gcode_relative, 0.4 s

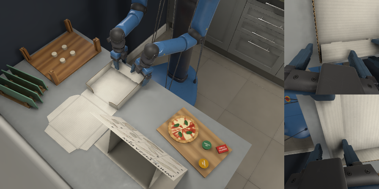R 453 -79 40, 2 0 -100, 100 2 2, 54. L 467 75 55, 16 -25 -95, -20 -96 21, 94. Base. Camera 1082 635 1109, -42 -37 -83, -64 76 -1

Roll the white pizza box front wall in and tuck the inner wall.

T1 G91 G1 X-4.6 Y0.7 Z-9.5 A-0.1 B0.8 C0.0 S53.5
